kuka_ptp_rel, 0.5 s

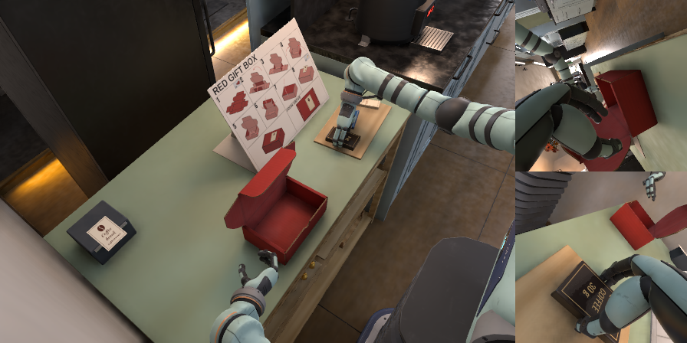R joints 48 41 -8 52 119 -122 -53, 540 -351 20, -1 0 -100, -6 100 0, 54, tips 13 6 104, 18 72 105, 4 73 105. L joints 18 22 8 113 106 -95 -91, 490 177 114, 79 -38 -48, 44 90 1, 35, tips 12 -16 104, 18 -63 105, 3 -63 106. Torso joints 221. Base. Camera 237 406 853, 42 -47 -78, -80 -60 -7

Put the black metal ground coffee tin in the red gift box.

R: PTP_REL {A1 -5.71, A2 4.42, A3 1.87, A4 21.30, A5 1.58, A6 5.07, A7 22.13}
R: GRIP(38.3)
R: SET_index({index_x 0.0, index_y -1.2, index_z 0.0})
R: SET_middle({middle_x 0.0, middle_y -2.7, middle_z -0.8})
L: PTP_REL {A1 -0.03, A2 0.05, A3 0.03, A4 0.14, A5 0.04, A6 0.00, A7 0.08}
L: GRIP(34.9)
